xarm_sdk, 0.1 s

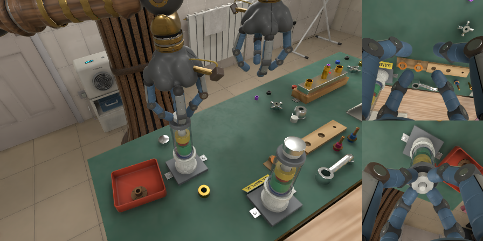R 721 8 235, 0 0 -100, -12 -99 0, 28, tips 0 -24 178, 24 0 178, -1 24 178, -24 -1 178. L 631 293 258, 0 0 -100, -92 39 0, 52, tips 0 36 179, 36 0 179, 0 -35 179, -36 0 179. Base. Camera 1146 -83 601, -73 16 -67, 30 95 -10
right.set_servo_cartesian([720.7, 8.0, 235.1, -179.9, 0.0, -7.2])
right.set_gripper_position(122)
right.move_thumb(0.0, -23.6, 177.7)
right.move_index(23.7, 0.5, 177.7)
right.move_middle(-0.6, 24.1, 177.7)
right.move_ring(-24.0, -0.6, 178.1)
left.set_servo_cartesian([631.0, 293.2, 257.6, 179.8, -0.1, -113.0])
left.set_gripper_position(224)
left.move_thumb(0.0, 35.9, 178.9)
left.move_index(35.5, -0.3, 179.0)
left.move_middle(0.4, -35.2, 178.6)
left.move_ring(-35.5, 0.3, 178.7)
base.move(0.0, 0.0, 0.0)

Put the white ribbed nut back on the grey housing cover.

right.set_servo_cartesian([720.4, 8.3, 234.7, -179.8, 0.1, 7.7])
right.set_gripper_position(129)
right.move_thumb(0.0, -24.1, 177.6)
right.move_index(25.3, 0.4, 177.8)
right.move_middle(0.0, 25.1, 177.7)
right.move_ring(-25.0, -0.1, 178.1)
left.set_servo_cartesian([630.9, 293.3, 257.6, 179.7, -0.1, -113.0])
left.move_index(35.4, -0.4, 179.1)
left.move_middle(0.4, -35.0, 178.6)
left.move_ring(-35.9, 0.3, 178.9)
base.move(0.0, -0.1, 0.0)
